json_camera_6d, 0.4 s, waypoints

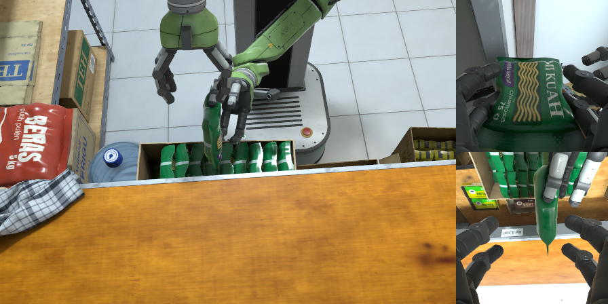R -57 -109 780, 4 77 64, 100 -1 -4, 71, tips 18 -44 147, 18 43 146, -18 43 146, -18 -43 147. L -8 -61 867, -25 58 -77, -6 -81 -59, 66, tips 18 41 147, 18 -41 146, -18 -41 147, -18 41 147. Camera 1183, -5 -43 -90
{"right": {"position": [-0.057, -0.109, 0.780], "rotation": [0.023, -0.638, 0.770, 0.999, -0.015, -0.043], "gripper": 0.071, "thumb": [0.018, -0.044, 0.147], "index": [0.018, 0.043, 0.146], "middle": [-0.018, 0.043, 0.146], "ring": [-0.018, -0.043, 0.147]}, "left": {"position": [-0.008, -0.061, 0.867], "rotation": [0.967, 0.101, -0.234, -0.057, -0.807, -0.587], "gripper": 0.066, "thumb": [0.018, 0.041, 0.147], "index": [0.018, -0.041, 0.146], "middle": [-0.018, -0.041, 0.147], "ring": [-0.018, 0.041, 0.147]}}

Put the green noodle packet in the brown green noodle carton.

{"right": {"position": [-0.034, -0.099, 0.777], "rotation": [0.023, -0.637, 0.770, 0.999, -0.018, -0.045], "gripper": 0.072, "thumb": [0.018, -0.044, 0.147], "index": [0.018, 0.043, 0.147], "middle": [-0.018, 0.043, 0.147], "ring": [-0.018, -0.044, 0.147]}, "left": {"position": [-0.008, -0.060, 0.869], "rotation": [0.967, 0.105, -0.231, -0.052, -0.809, -0.586], "gripper": 0.066, "thumb": [0.018, 0.041, 0.147], "index": [0.018, -0.041, 0.146], "middle": [-0.018, -0.037, 0.147], "ring": [-0.018, 0.038, 0.147]}}
